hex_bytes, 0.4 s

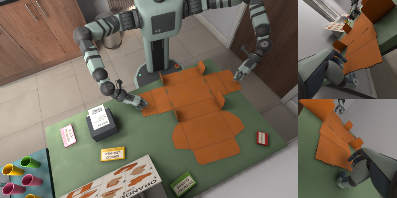R -111 816 443, 28 96 -9, 92 -29 -25, 22, tips 13 15 91, 14 63 91, 5 37 62, -8 34 56. L 404 809 583, -21 95 -22, 68 30 67, 22, tips 13 -15 91, 14 -63 91, 5 -37 63, -8 -34 56. Base. Camera 821, -7 86 51, 100 9 0

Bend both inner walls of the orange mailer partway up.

82A84F836800800800B9B8008008008008008008008008008008008007FA809884800800800B91800800800800800800800800800800800800800800800
